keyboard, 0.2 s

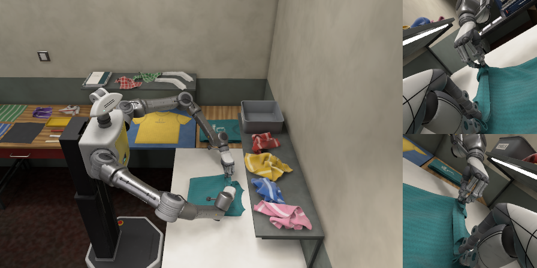R 152 1369 1182, 9 97 24, 34 -26 91, 0, tips 17 42 135, 26 54 136, 3 54 136, -11 51 131. L 162 1368 1378, 8 96 -25, -31 26 91, 1, tips 17 -39 135, 27 -55 136, 10 -58 138, -11 -51 132. Base. Camera 1485, 0 61 80, 100 0 0

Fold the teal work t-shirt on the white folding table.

R> d15 f18 e2 L> d16 f19 q1 x1
